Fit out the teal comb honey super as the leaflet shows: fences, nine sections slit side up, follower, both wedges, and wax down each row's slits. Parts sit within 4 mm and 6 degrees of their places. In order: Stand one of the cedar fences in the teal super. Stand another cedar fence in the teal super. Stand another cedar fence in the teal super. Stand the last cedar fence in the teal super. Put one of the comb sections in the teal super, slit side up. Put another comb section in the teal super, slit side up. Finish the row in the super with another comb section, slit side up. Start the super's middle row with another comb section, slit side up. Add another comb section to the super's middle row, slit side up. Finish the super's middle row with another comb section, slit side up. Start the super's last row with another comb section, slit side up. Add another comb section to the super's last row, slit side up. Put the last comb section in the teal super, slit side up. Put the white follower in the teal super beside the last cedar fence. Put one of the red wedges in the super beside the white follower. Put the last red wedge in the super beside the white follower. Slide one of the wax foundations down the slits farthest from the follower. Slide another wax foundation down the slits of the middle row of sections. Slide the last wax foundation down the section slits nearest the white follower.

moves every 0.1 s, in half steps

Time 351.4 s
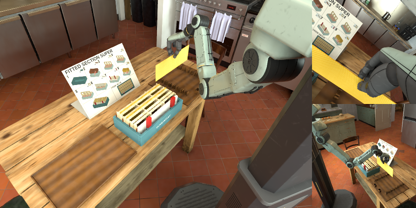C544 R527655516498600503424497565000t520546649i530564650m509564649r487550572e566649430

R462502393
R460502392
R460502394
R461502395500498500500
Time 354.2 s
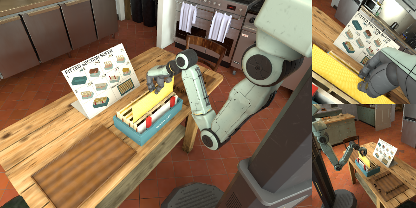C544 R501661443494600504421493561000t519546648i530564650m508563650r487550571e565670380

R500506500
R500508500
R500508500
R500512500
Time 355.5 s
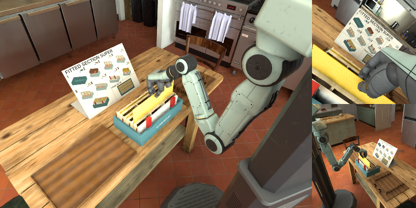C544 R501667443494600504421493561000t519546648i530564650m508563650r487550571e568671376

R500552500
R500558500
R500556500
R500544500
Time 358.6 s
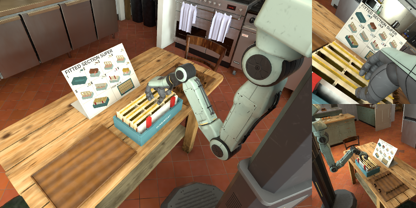C544 R502675444493600504421492561034t519530649i530583650m508583650r487549579e573672370

R536440548
R554458570
R564476582
R564486586
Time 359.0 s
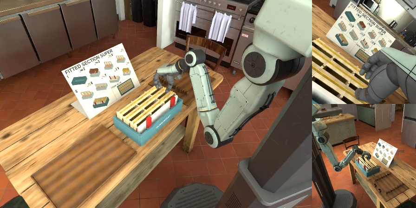C544 R513667459493600503421492561036t519528649i530584650m508584650r487549579e569670382

R564492586
R565494584
R565494584
R565492584
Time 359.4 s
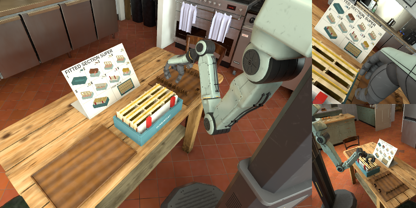C544 R526666476493600503421493561036t519528649i530584650m508584650r487549579e570667396

R559494577
R551494567
R537496550
R524496532
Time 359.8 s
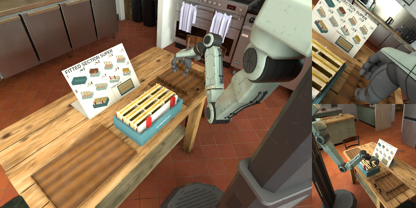C544 R538665491493600503421493561036t519528649i530584650m508584650r487549579e573663407

R512498515
hold
hold
hold
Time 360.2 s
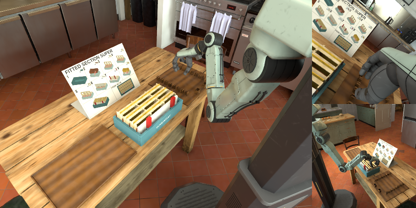C544 R539665492493600503421493561036t519528649i530584650m508584650r487549579e574662409

hold
hold
hold
hold
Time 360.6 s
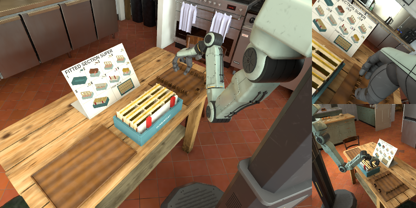C544 R539665492493600503421493561036t519528649i530584650m508584650r487549579e574663408

hold
hold
hold
hold
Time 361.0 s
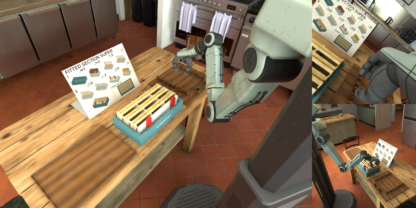C544 R539665492493600503421493561036t519528649i530584650m508584650r487549579e574663408

done
